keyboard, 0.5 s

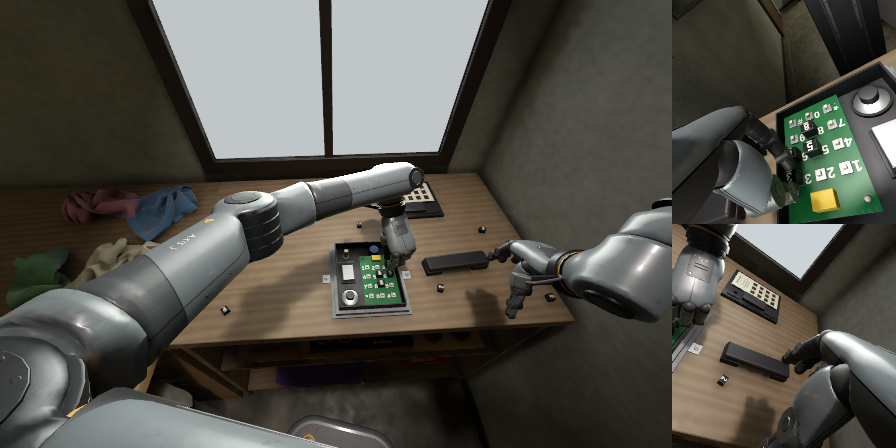R 322 448 251, 0 100 0, 20 0 98, 96, tips 17 -13 122, 29 106 123, 6 107 125, -18 107 121. L 144 590 393, 0 100 2, -37 -1 93, 2, tips 16 -33 124, 25 -60 125, 6 -44 68, -13 -41 61. Base. Head 11 48. Camera 642, 0 75 66, 100 0 0

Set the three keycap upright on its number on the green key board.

L> r15 w1 z6 thumb 0 6 0 index 0 -4 0 middle 0 0 2 ring 0 0 2
